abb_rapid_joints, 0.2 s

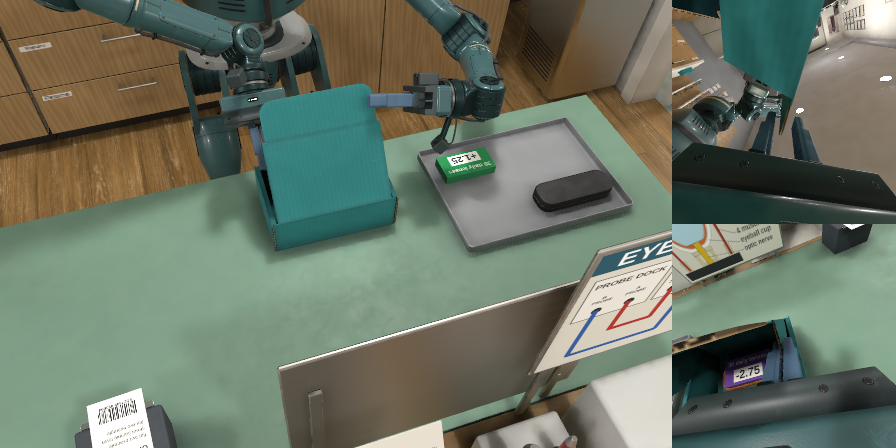R joints 124 23 -127 129 -132 74 126, 479 -97 133, 80 -6 -60, -11 -99 -6, 2. L joints 44 38 -33 88 144 -71 69, 473 98 213, -14 -98 13, 79 -3 61, 24. Torso joints 347. Base. Camera 1222 -232 926, -58 20 -79, 33 94 0
T_ROB_R: MoveAbsJ [124.2,22.6,-126.8,128.7,-132.0,73.7,125.9], vmax, fine, tool0;
T_ROB_R: g_MoveTo 2.0;
T_ROB_L: MoveAbsJ [43.8,38.0,-33.1,87.9,144.5,-71.4,68.8], vmax, fine, tool0;
T_ROB_L: g_MoveTo 24.0;
Set_torso [346.5];
Set_base [0.0,0.0,0.0];

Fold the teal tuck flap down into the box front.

T_ROB_R: MoveAbsJ [124.1,22.6,-126.8,128.8,-132.2,73.6,126.1], vmax, fine, tool0;
T_ROB_R: g_MoveTo 0.1;
T_ROB_L: MoveAbsJ [44.1,37.0,-33.8,89.2,143.4,-69.4,69.5], vmax, fine, tool0;
